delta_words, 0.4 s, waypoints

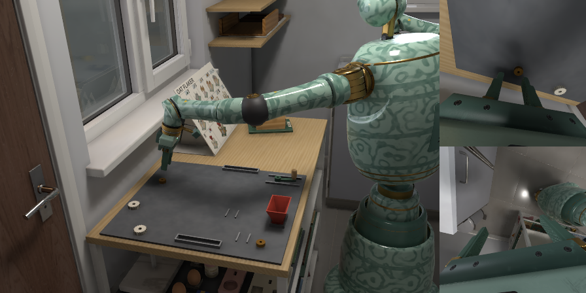R 737 563 1970, -1 100 0, 21 0 -98, 110. L -221 696 1356, -24 97 1, -17 -3 -98, 38. Base. Camera 772, -2 43 90, 100 5 0

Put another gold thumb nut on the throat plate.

R right 0 L left 16 down 26 near 14 tipaway 2 ccw 7 tipleft 1 B500500500
